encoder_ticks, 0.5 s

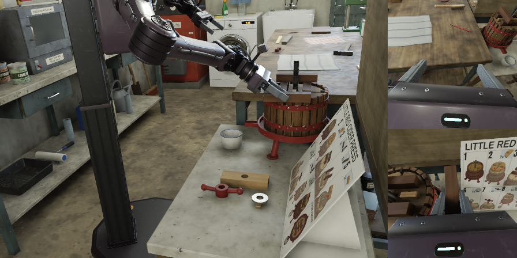R joints 1 76 -34 125 -2 -66 -84, 498 -365 258, 72 -38 -58, -46 -89 0, 27. L joints 3 123 -42 116 15 26 -89, 482 371 378, 63 -53 -57, -64 -77 0, 110. Torso joints 779. Base. Camera 26 -1342 624, 16 90 -40, 98 -21 -7
2065,2909,1665,3468,2024,1301,1088,27,2084,3448,1574,3366,2217,2343,1035,110,779,0,0,2048

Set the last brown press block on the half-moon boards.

2229,2666,1749,3385,1726,1175,1112,15,2084,3448,1573,3366,2217,2343,1035,110,779,0,0,2048
